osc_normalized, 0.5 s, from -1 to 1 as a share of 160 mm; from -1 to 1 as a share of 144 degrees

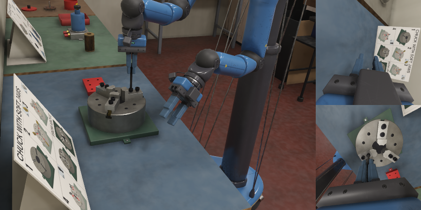R 536 185 215, 0 0 -100, 98 -21 0, 7. L 480 449 165, 66 39 -64, 70 -1 72, 30. Base. Camera 791 1251 685, -28 -83 -49, -96 29 6

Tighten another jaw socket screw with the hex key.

[0.004, -0.001, 0.040, 0.000, 0.000, -0.129, 1.00, 0.000, 0.000, 0.000, 0.000, 0.000, 0.000, 0.37, 0.000, 0.000, 0.000]
